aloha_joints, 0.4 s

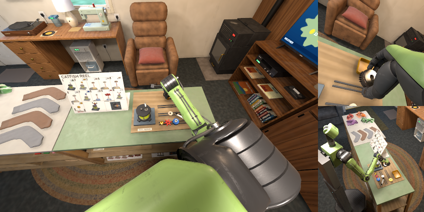R joints 11 24 114 -98 43, 497 -329 197, 0 1 -100, 75 -66 -1, 45, tips 15 16 124, 24 76 125, 7 77 125, -10 42 56. Torso joints 816. Base. Head -31 56. Camera 112 -37 759, 48 -29 -83, -51 -86 0
[0.196, 0.423, 1.994, -1.706, 0.745, 0.47, 0.015, 0.016, 0.124, 0.024, 0.076, 0.125, 0.007, 0.077, 0.125, -0.010, 0.042, 0.056, 0.816, 0.000, 0.000, 0.000, -0.539, 0.974]

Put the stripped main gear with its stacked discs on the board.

[0.103, 0.484, 1.768, -1.439, 0.883, 0.31, 0.016, 0.028, 0.122, 0.023, 0.069, 0.124, 0.006, 0.071, 0.123, -0.010, 0.042, 0.056, 0.816, 0.000, 0.000, 0.000, -0.537, 0.973]
